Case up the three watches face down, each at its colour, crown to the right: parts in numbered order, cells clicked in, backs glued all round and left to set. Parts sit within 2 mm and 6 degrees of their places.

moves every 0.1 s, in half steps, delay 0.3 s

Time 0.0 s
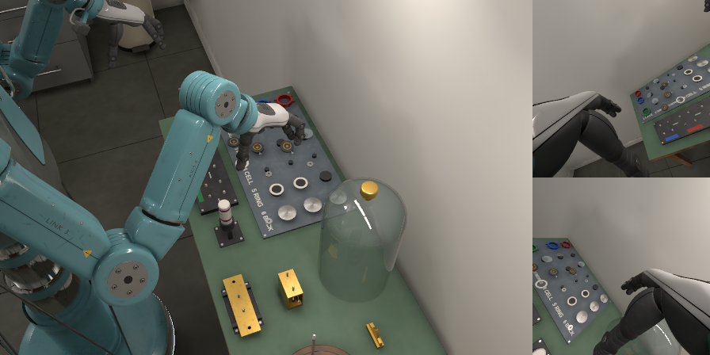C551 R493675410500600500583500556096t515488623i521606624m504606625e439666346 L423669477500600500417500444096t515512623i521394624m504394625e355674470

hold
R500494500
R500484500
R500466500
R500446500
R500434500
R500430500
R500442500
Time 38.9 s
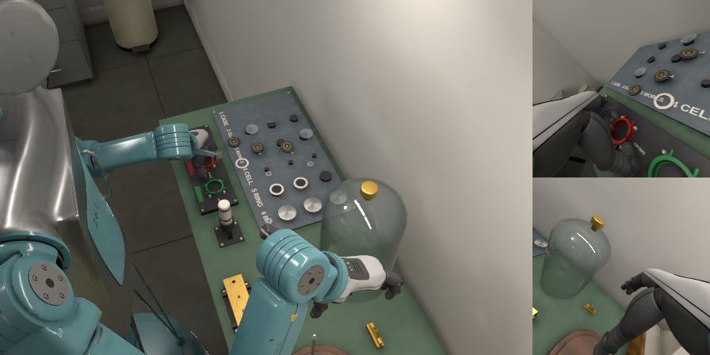C551 R525684340500600500594500533096t515488623i521606624m504606625e472687291 L453738457510600500500500400029t515484607i517423607m506457572e378709438

L551468549489530496500t500497500i500501500m500499500
L565488563484544493500t501493499i501507498m500500499
L572498568481548490500t500503501i499498501m500500501
L572500568481550490500t500501500i500503500
L572500568481550490500t500503501i500497502m500500501
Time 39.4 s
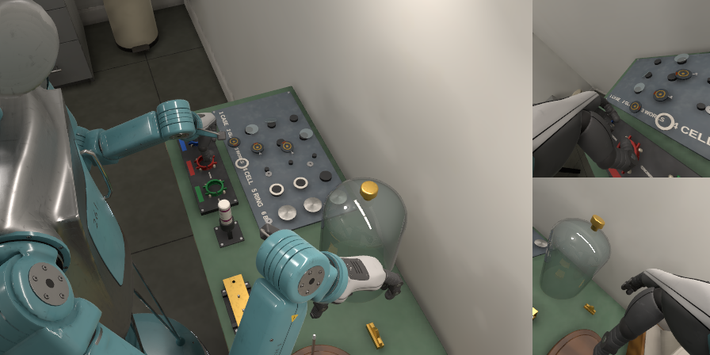C551 R525684340500600500594500533096t515488623i521606624m504606625e472687291 L460729462512599494488496401019t516477606i517429606m506456573e384708445

L575500568481550490500
L575502568481550490500
L572504568481548490500
L560508557484538490500
L546516543489526493500
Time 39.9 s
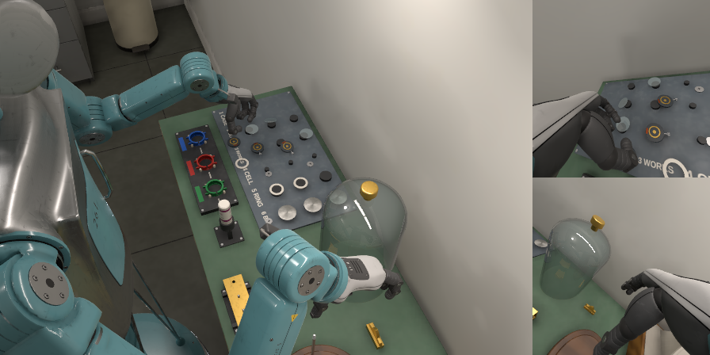C551 R525684340500600500594500533096t515488623i521606624m504606625e472687291 L479728479511595471445482419021t517478606i517428608m506456574e392702462

L525526524495512497500
L509528508499504498500
L500520500
L500508500
hold
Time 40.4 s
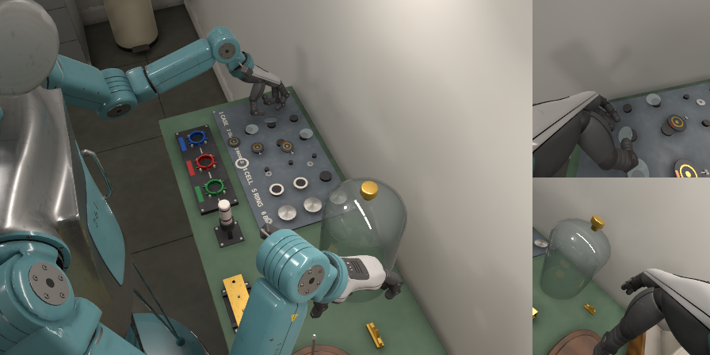C551 R525684340500600500594500533096t515488623i521606624m504606625e472687291 L493731492506590457422477441022t517478607i517428608m506456574e404693472

L500500500
hold
hold
L500508500
L500516500501500502500
L500520500
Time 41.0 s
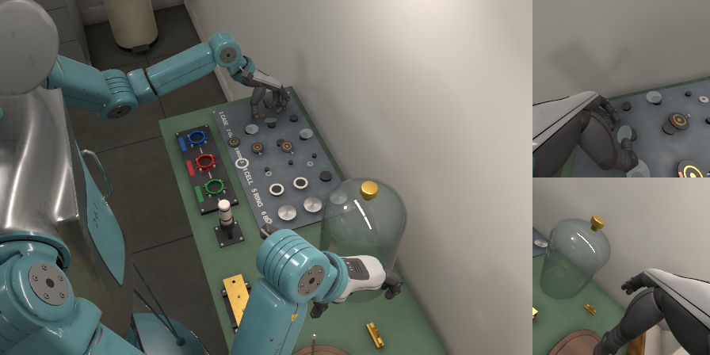C551 R525684340500600500594500533096t515488623i521606624m504606625e472687291 L493734492506590457422477442022t517478607i517428608m506456574e404694472

L500518500503500500500
L500514500
hold
L502502499i499500500
Lt500497500i500503500
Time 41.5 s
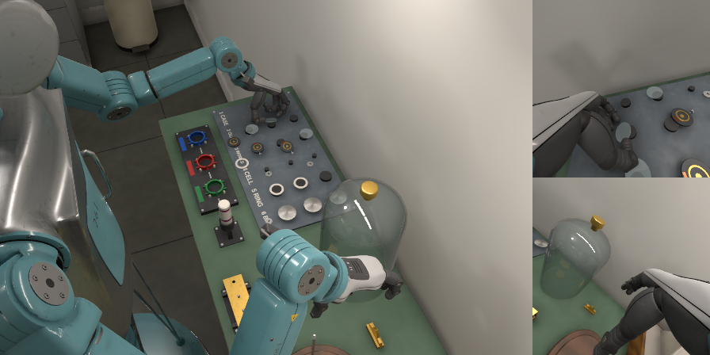C551 R525684340500600500594500533096t515488623i521606624m504606625e472687291 L493738492505591458422478441022t517478607i517428608m506456574e404694471

Lt500495500i500505500
hold
Li501505500
Lt500501499i500501499
Lt500499498i500503498m500500497
Lt500498499
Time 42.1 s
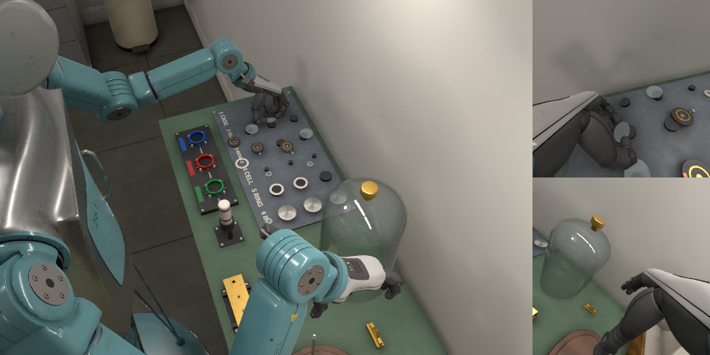C551 R525684340500600500594500533096t515488623i521606624m504606625e472687291 L493738492505591459422478441016t517475607i517432608m506456574e404694471

Lt500497499i500503499m500500497
Lm500500497
Lm500500497
Lm500500497
L500500500
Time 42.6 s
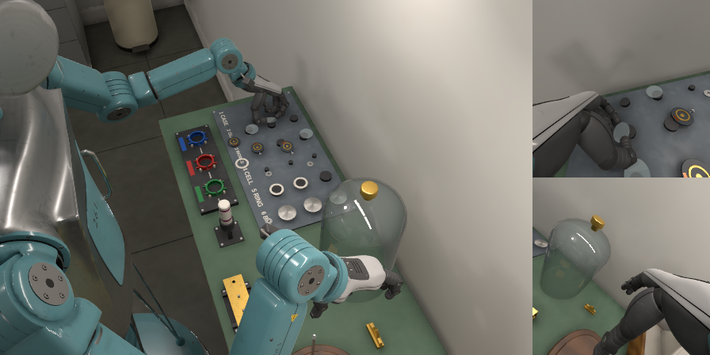C551 R525684340500600500594500533096t515488623i521606624m504606625e472687291 L493738492505591458422478441016t517475606i517432607m506456571e404694471

L500494500m500500497
L497484500
L493464498
L481452493
L446462482505504496500m500499499
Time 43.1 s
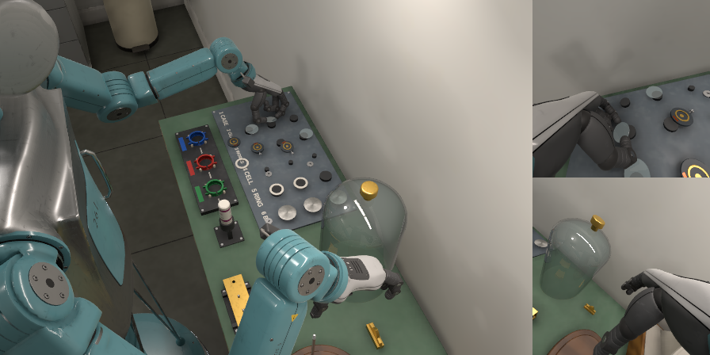C551 R525684340500600500594500533096t515488623i521606624m504606625e472687291 L493737492505591458422478441016t517475606i517432607m506456566e404694471

L412480469509508492500
L393492462512508490500
L391498460512508490500
L391500460512510490500
L393500462512510490500
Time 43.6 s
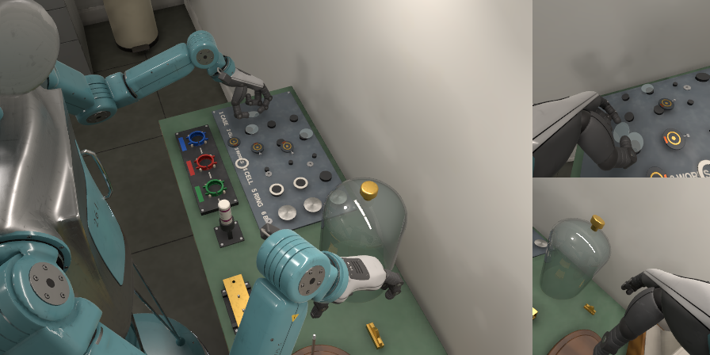C551 R525684340500600500594500533096t515488623i521606624m504606625e472687291 L479729487508593463419484443016t517475606i517432607m506455565e392697472

L400502464511510491500
L415506469511508494500
L447516479
L477526491502502499500
L496520498
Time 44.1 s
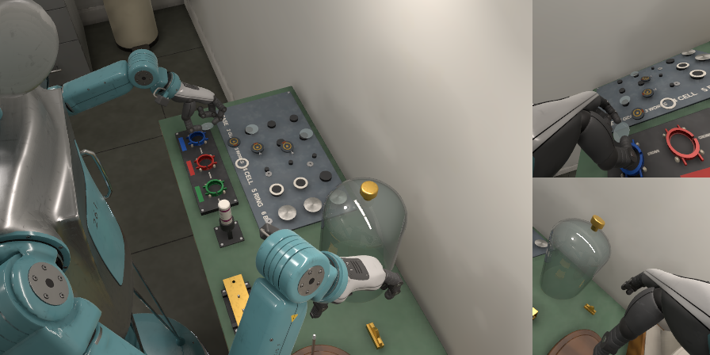C551 R525684340500600500594500533096t515488623i521606624m504606625e472687291 L452729477514595473414498449016t517475606i517432607m506455565e357697463

L500508500498500501500
hold
hold
hold
L501504502
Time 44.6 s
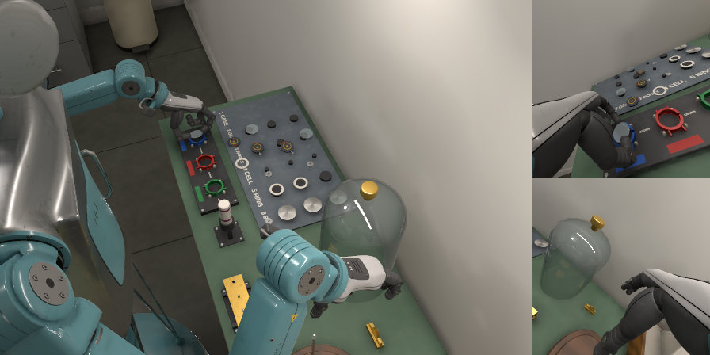C551 R525684340500600500594500533096t515488623i521606624m504606625e472687291 L447733475515596475414500450016t517475606i517432607m506455565e348695458

L501506502
L500508500
L498510501
L498508501
L498506501
L498504501
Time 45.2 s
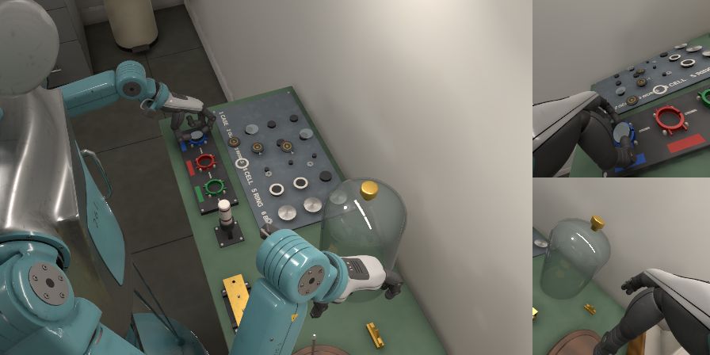C551 R525684340500600500594500533096t515488623i521606624m504606625e472687291 L447734476515596475414500450016t517475606i517432607m506455565e349695458

L498502504
Lt500499500i500501500
Lt500501500i500499500
Lt500502500
Lt499503500i500498500
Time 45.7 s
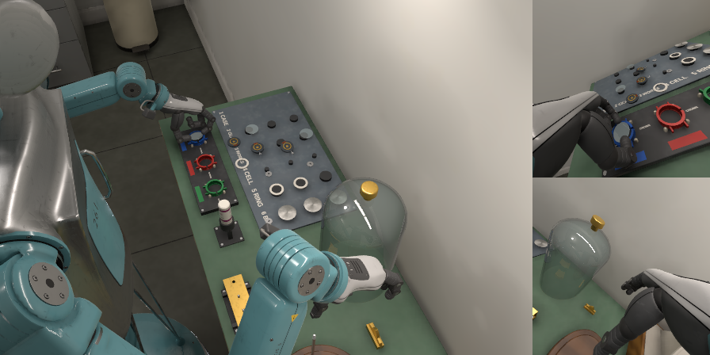C551 R525684340500600500594500533096t515488623i521606624m504606625e472687291 L447735476515596474414500450016t517475606i517432607m506455565e348695458

Lt499503500i499497500
Lt499503500
Li500497500
Li500498500
hold
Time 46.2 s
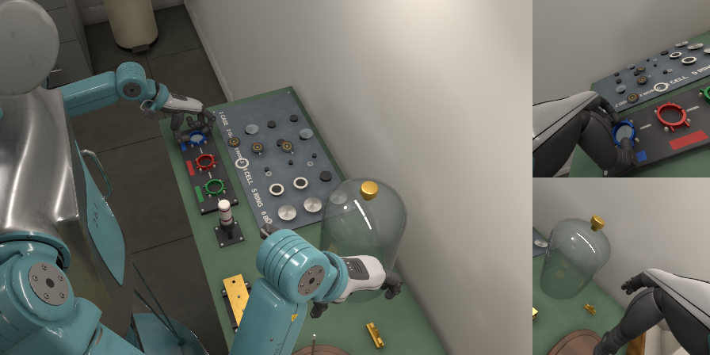C551 R525684340500600500594500533096t515488623i521606624m504606625e472687291 L446735476515596475414500450021t516478606i517430607m506455565e348695458

hold
L500488500
L503474500500498500500i500501500
L519468505503490503500t500499500m500501504
L539470509505478506500m500500506
L553480511506464511500i500499500m500501507
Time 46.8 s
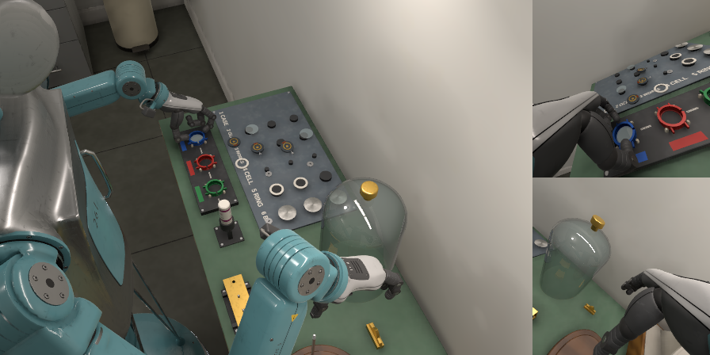C551 R525684340500600500594500533096t515488623i521606624m504606625e472687291 L446734476515596474414500449023t516479606i517427607m506455565e348695459

L559492511507456512500i500499500m500500505
L559498511509452514500m500500503
L559500511509450514500m500500502
L560500513512450514500
L560500513512450514500
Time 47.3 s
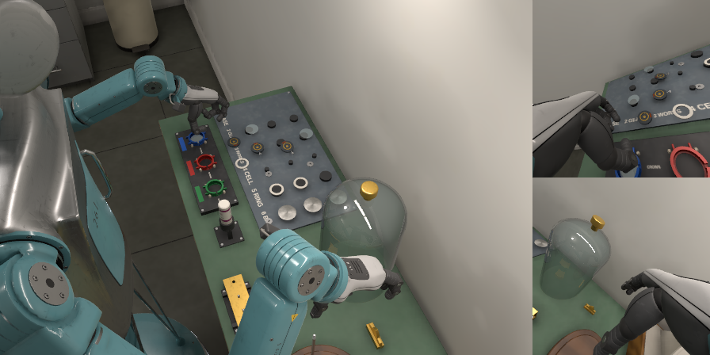C551 R525684340500600500594500533096t515488623i521606624m504606625e472687291 L458729479513598483432496427022t516478606i517427607m506456572e364702457

L560498513509450514500
L560500513509452514500e607486491
L553510511509462511500e583478506
L540522511506472508500e558482504
L521528506504486505500
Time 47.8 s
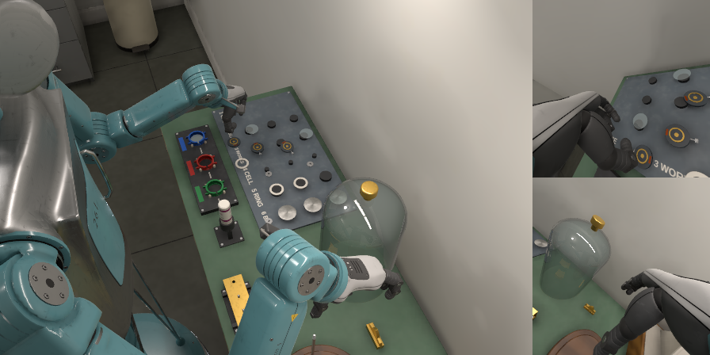C551 R525684340500600500594500533096t515488623i521606624m504606625e472687291 L474729483505600495473497404022t516478606i517427607m506456574e394706451

L507526499
L500516500
hold
hold
L500500500
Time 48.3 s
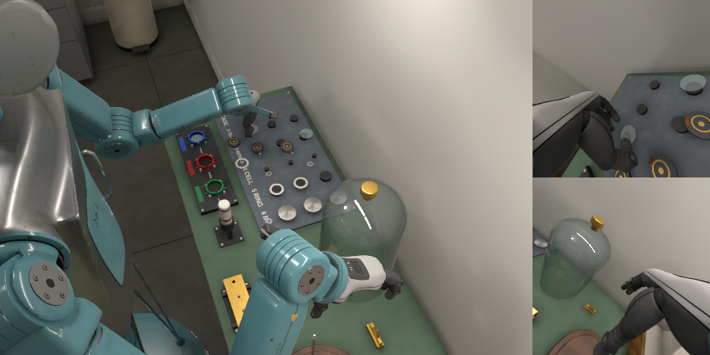C551 R525684340500600500594500533096t515488623i521606624m504606625e472687291 L481734485500600500490500401022t516478606i517427607m506456574e408703450

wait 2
L500506500
L500514500
L499516498
L499514498e493498511
L500510500e494496518
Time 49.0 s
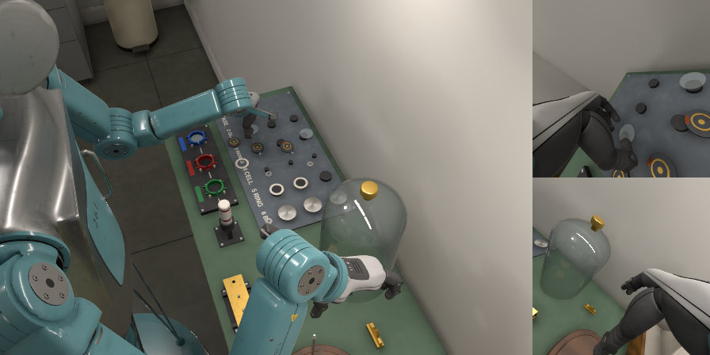C551 R525684340500600500594500533096t515488623i521606624m504606625e472687291 L481735485500600500490500401022t516478606i517427607m506456574e407703450

Le497496515
hold
hold
hold
Lt501495500i500505500
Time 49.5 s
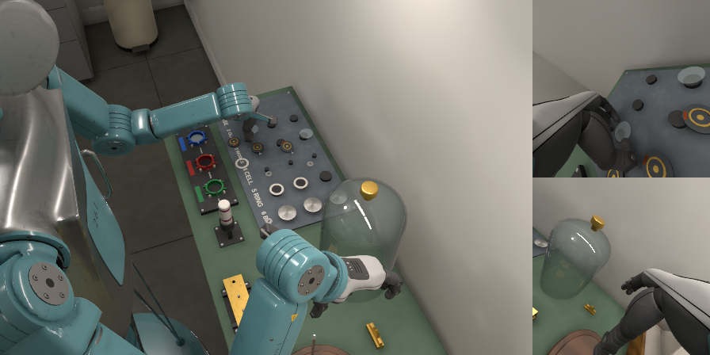C551 R525684340500600500594500533096t515488623i521606624m504606625e472687291 L481738485500600500490500401022t516478606i517427607m506456574e406703453

hold
Li500505500
Li500502500
Lt500501499
Lt500499499i501504498m500500497
hold
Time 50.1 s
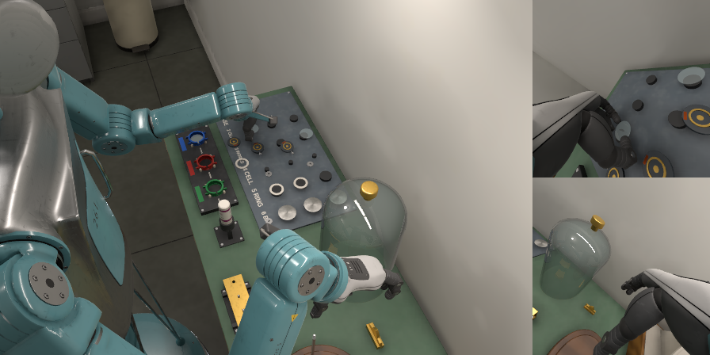C551 R525684340500600500594500533096t515488623i521606624m504606625e472687291 L481738485500600500490500401016t517475606i517431608m506456574e406703453

Lt500497500m500500497
Lt500497499i500504499m500500497
Lm500500497
Lm500500497
L500498500
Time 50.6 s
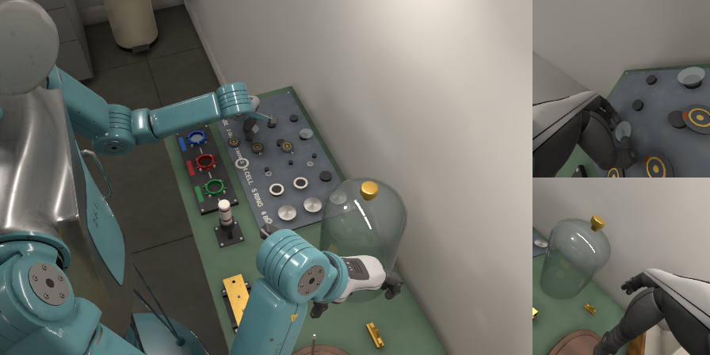C551 R525684340500600500594500533096t515488623i521606624m504606625e472687291 L481738485500600500490500401017t517475607i517432607m506456571e406703453

L500490500m500500497
L497476497
L494458492
L479456478498510494500
L457472458494532489500
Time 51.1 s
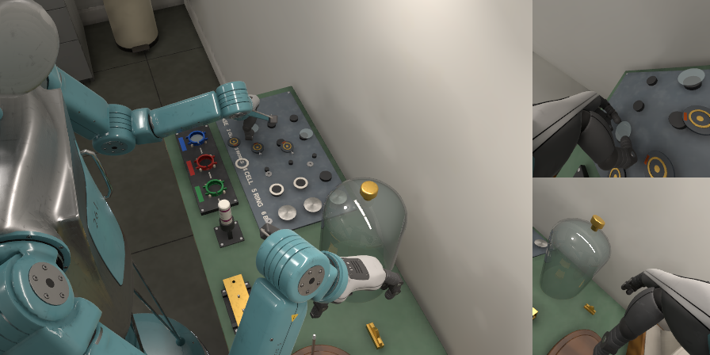C551 R525684340500600500594500533096t515488623i521606624m504606625e472687291 L481736485500600500490500401016t517475607i517432608m506456566e406703453

L438490445490546485500e388518512
L436496442490552482500
L437500440490554482500
L436502439490554482500
L437502440489554483500
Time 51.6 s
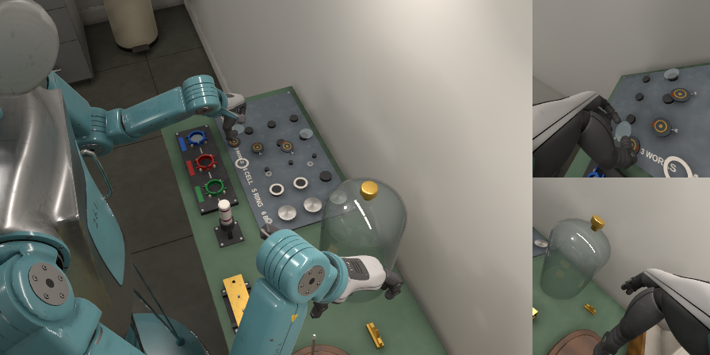C551 R525684340500600500594500533096t515488623i521606624m504606625e472687291 L471729475508600494465498406016t517475606i517432608m506456565e393705454

L443504444489552483500
L456512456491538486500
L475522476
L491522492499504498500
hold
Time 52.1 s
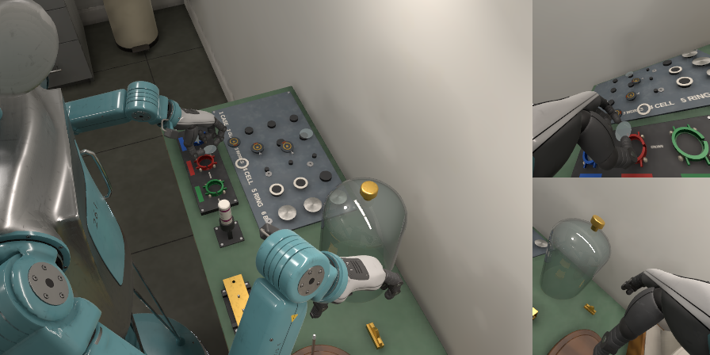C551 R525684340500600500594500533096t515488623i521606624m504606625e472687291 L455729458518596479425500434016t517475606i517432608m506456565e359700459

hold
L501500502
hold
hold
hold
L500504500
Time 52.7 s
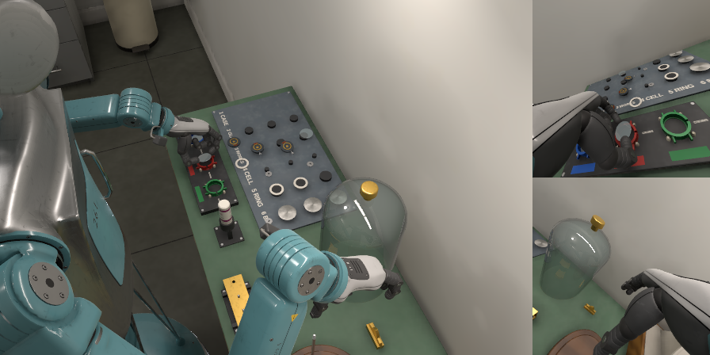C551 R525684340500600500594500533096t515488623i521606624m504606625e472687291 L453733456519596478422500437016t517475606i517432608m506456565e353697458

L500508500
L500510500
L500508500
L498508501
L498506501
L498504501
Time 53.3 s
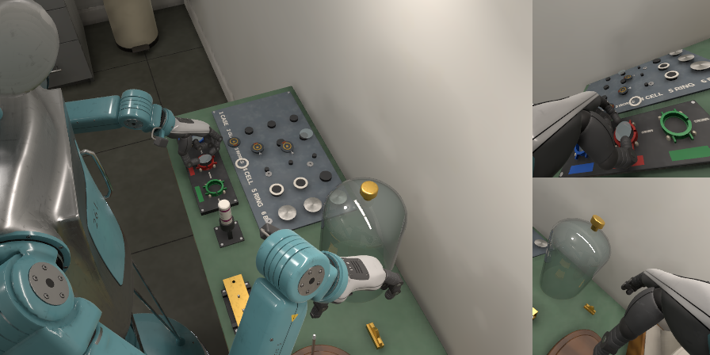C551 R525684340500600500594500533096t515488623i521606624m504606625e472687291 L453734456519596478422500437016t517475606i517432608m506456565e353697458

L498502501i501503499m500499499
Lt500499500i500501500m500500499
Lt500501500i500499500m500501500
Lt500502500m500501501
Lt499503500i499498500
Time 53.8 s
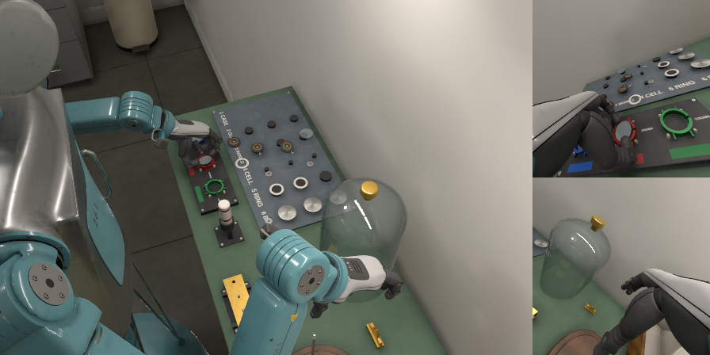C551 R525684340500600500594500533096t515488623i521606624m504606625e472687291 L453735457519596478422500437016t517475606i517432608m506456565e352697458

Lt499503500i499497500
L500500500t499503500i499496500
hold
Li500497500
Li500499500
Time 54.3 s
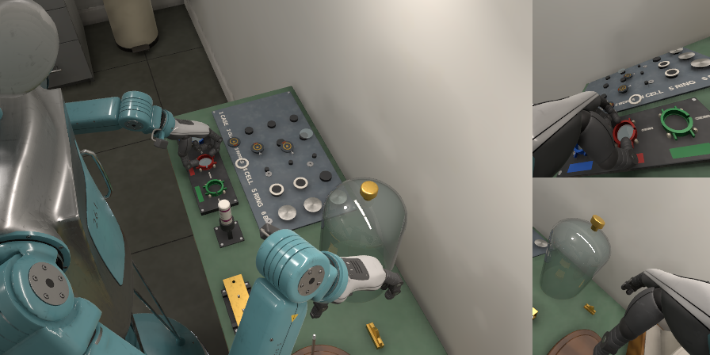C551 R525684340500600500594500533096t515488623i521606624m504606625e472687291 L453735457518596478422500437019t517478606i517430608m506457565e352697458

Li500501500
Lt500500501i500501500
hold
L500498500
L500486500
L507472502500502500500
L533468512503516500500m500500504
L565472522507532499500m500500506
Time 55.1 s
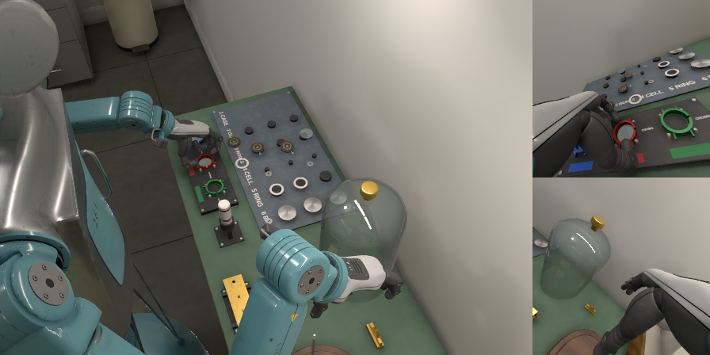C551 R525684340500600500594500533096t515488623i521606624m504606625e472687291 L453735457518596478422500437022t516479607i517428607m506457565e352697458

L582484530510544500500m500500506
L589494532511552501500m500500505
L591498531513556500500
L592498533513556500500
L592500533513556500500
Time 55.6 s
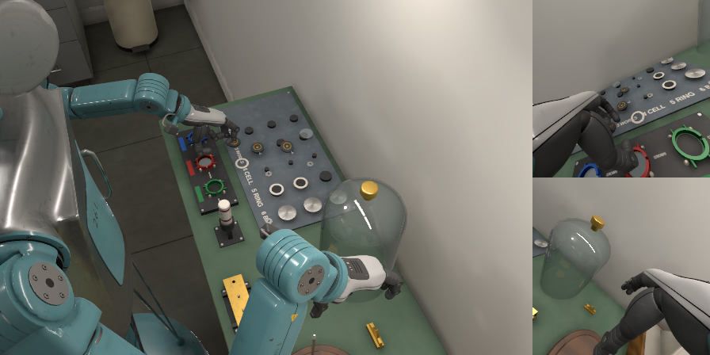C551 R525684340500600500594500533096t515488623i521606624m504606625e472687291 L465729461514597479411503454022t516479607i517428607m506457571e364695470

L592500533514556498500
L591498531514556498500
L591498531513556500500
L590500530513556500500
L587500529514552498500
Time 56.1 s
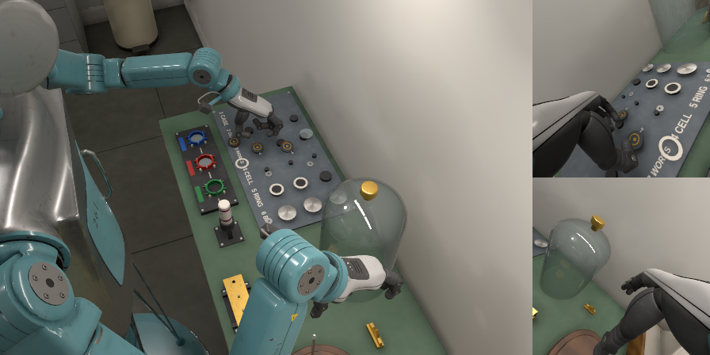C551 R525684340500600500594500533096t515488623i521606624m504606625e472687291 L489729470504599487400504505022t516479607i517428607m506457574e391687483

L573508525512544498500
L558516522510534500500
L533526514507518499500
L511532507504506499500
L500526503
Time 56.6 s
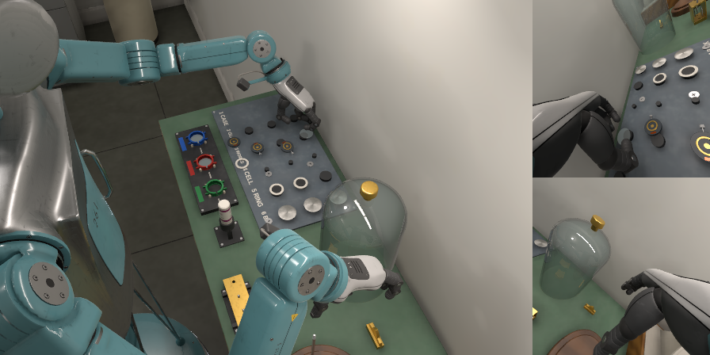C551 R525684340500600500594500533096t515488623i521606624m504606625e472687291 L512729478500600497414502551022t516479607i517428607m506457574e424676478

hold
hold
hold
hold
hold
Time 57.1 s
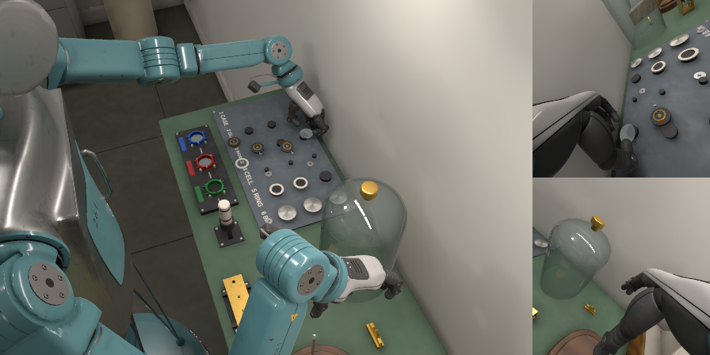C551 R525684340500600500594500533096t515488623i521606624m504606625e472687291 L516734480500600500419500559022t516479607i517428607m506457574e434672472

L500508500
L500514500
L500516500
L500514500
L500508500
L503504500
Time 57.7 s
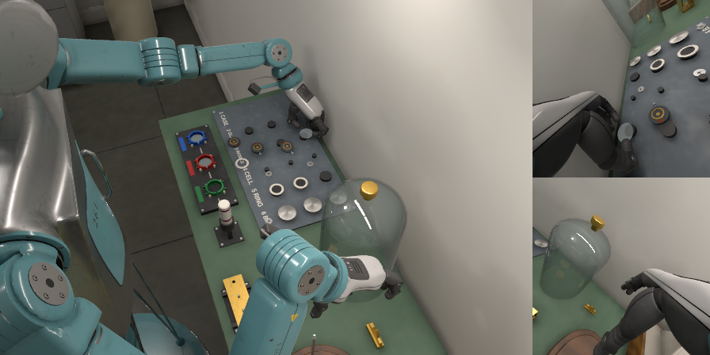C551 R525684340500600500594500533096t515488623i521606624m504606625e472687291 L516736480500600500419500558022t516479607i517428607m506457574e434672471

hold
L500500500
hold
Lt501495499i501505500
hold
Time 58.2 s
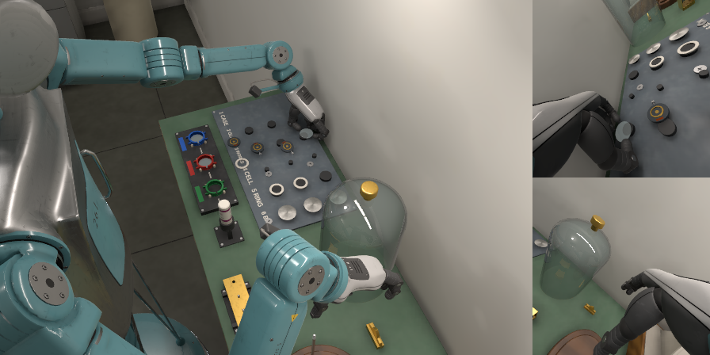C551 R525684340500600500594500533096t515488623i521606624m504606625e472687291 L516738480500600500419500558022t516479607i517428607m506457574e436671470

Li501505500
Lt500498500i500505500
Lt500501500i500501500
Lt500499499i500503498m500500498
Lt500498499m500500497
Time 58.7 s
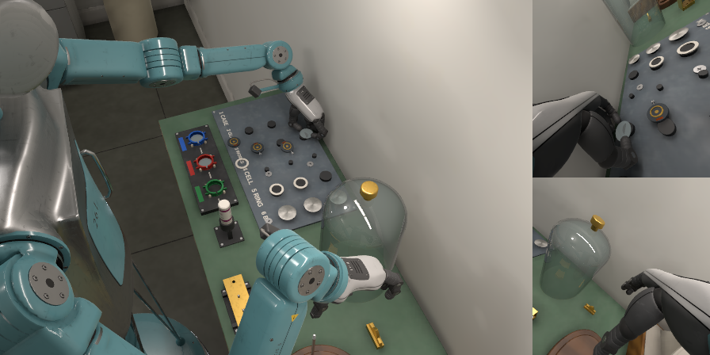C551 R525684340500600500594500533096t515488623i521606624m504606625e472687291 L516738480500600500419500558016t517475606i517432608m506457574e436671470

Lt500496499i501504499m500500497
Lm500500497
Lm500500497
Lm500500497
L500498500
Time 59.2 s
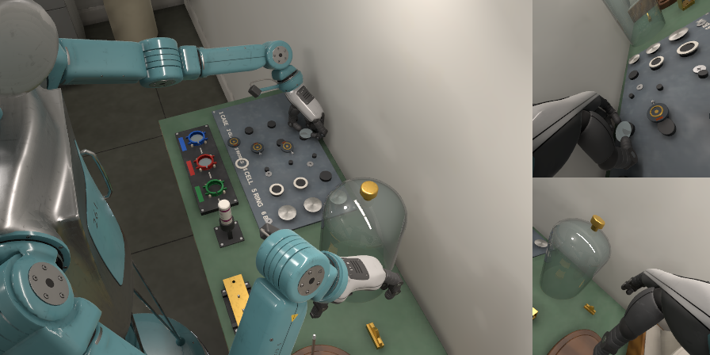C551 R525684340500600500594500533096t515488623i521606624m504606625e472687291 L516738480500600500419500558016t517476607i517432608m506457571e436671470

L500492500m500500497
L497476497
L494458492
L475456482497500503500m500499499
L448472463493498504500
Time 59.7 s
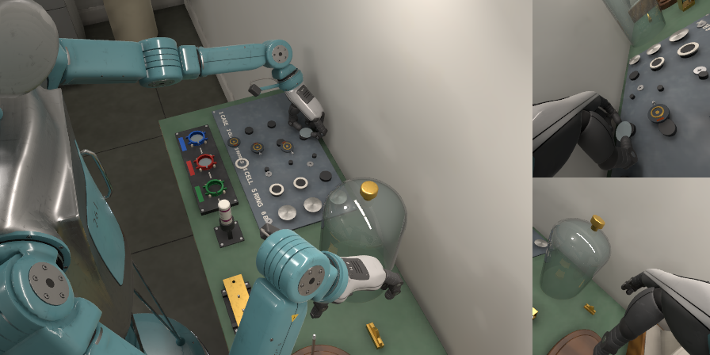C551 R525684340500600500594500533096t515488623i521606624m504606625e472687291 L516737480500600500419500558016t517475607i518432608m506457566e435671471

L427488446489496506500
L418496436488496507500
L415498433488496507500
L414500434488496507500
L415500435486496509500
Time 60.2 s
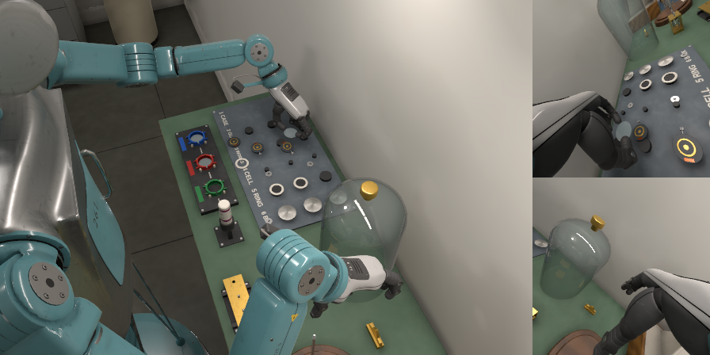C551 R525684340500600500594500533096t515488623i521606624m504606625e472687291 L504729470497600495418500557017t517475607i518432608m506456565e419679479

L414500434486496509500
L415502433486494509500
L417502434486494509500
L419502437488496507500
L424502443488498507500
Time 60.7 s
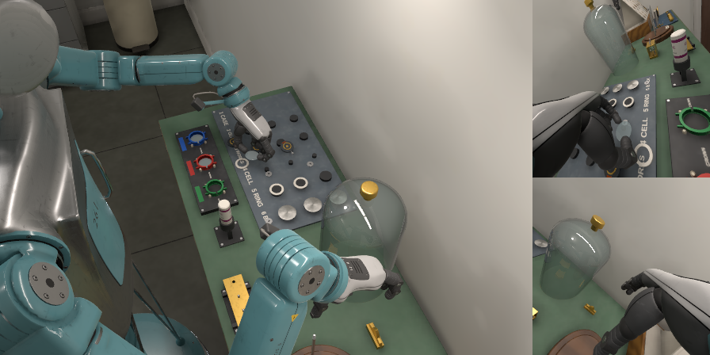C551 R525684340500600500594500533096t515488623i521606624m504606625e472687291 L480729452490598484415500553017t517475607i518432608m506456565e397686483

L442508455489498506500
L468520474
L487524490
L497514497
L500504500
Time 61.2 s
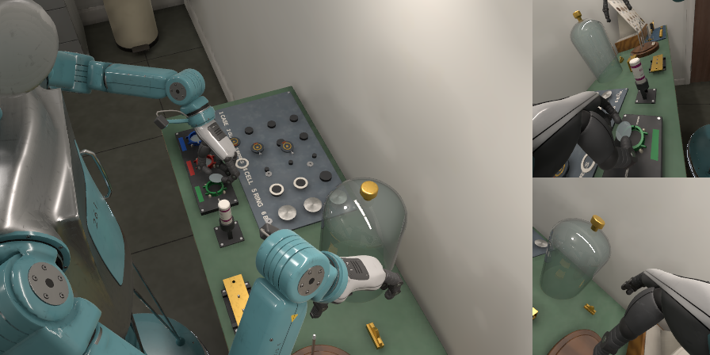C551 R525684340500600500594500533096t515488623i521606624m504606625e472687291 L461730437485596475413500550017t517475607i518432608m506456565e381687484

hold
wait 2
L501504502
L501508502
L500508500
L500508500
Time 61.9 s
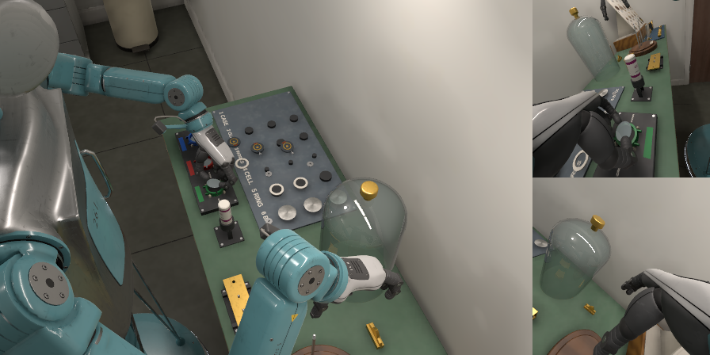C551 R525684340500600500594500533096t515488623i521606624m504606625e472687291 L460733437485595474413500550017t517475607i518432608m506456565e379687483

L500506500
L501506502
hold
L501502502t500498499i500503499
Lt500499500i499500500
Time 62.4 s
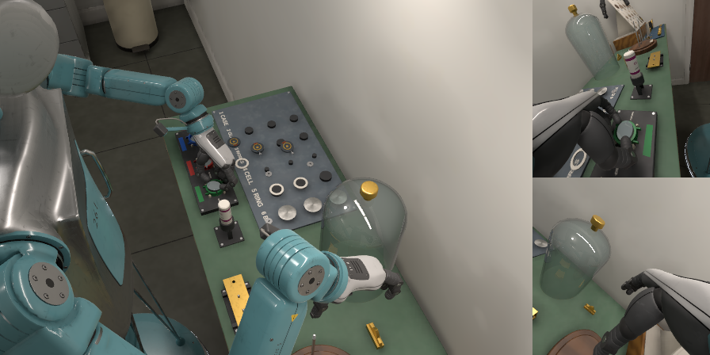C551 R525684340500600500594500533096t515488623i521606624m504606625e472687291 L461735437485595474413500550016t517475607i518433608m506456565e379688483

Lt500504501i499494501m500500503
Lt499507501i499492501m500501504
hold
hold
Li500498500
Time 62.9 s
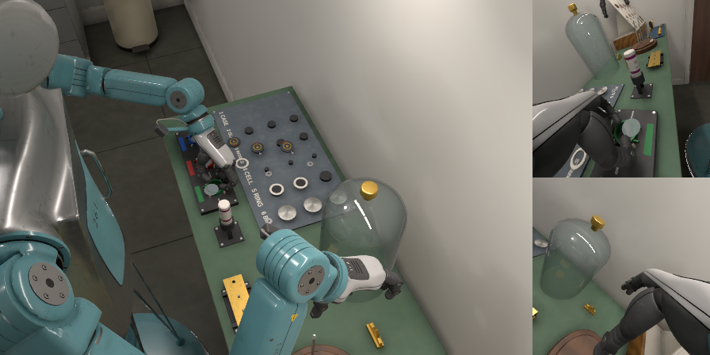C551 R525684340500600500594500533096t515488623i521606624m504606625e472687291 L461735437485595474413500550016t517475606i517432608m506456566e379688483

Lt500499500m500500502
Lm500500503
Lm500500504
hold
Lm500499502
hold
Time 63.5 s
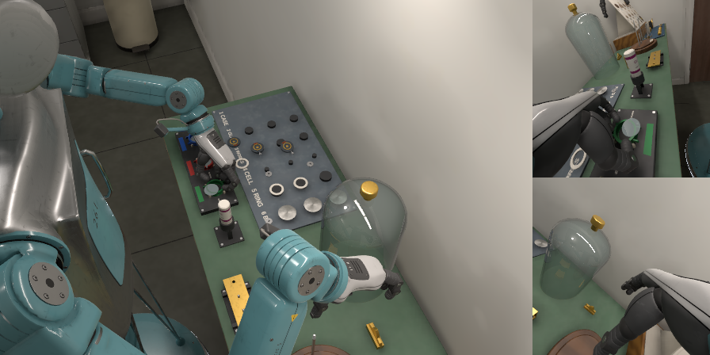C551 R525684340500600500594500533096t515488623i521606624m504606625e472687291 L461735437485595474413500550022t516479607i517427608m506457571e379688483

Lm500500501
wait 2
L497496497506500498500
L495494494514500491500
L491494486524500485500
L489498483532500482500
L490504485528500484500
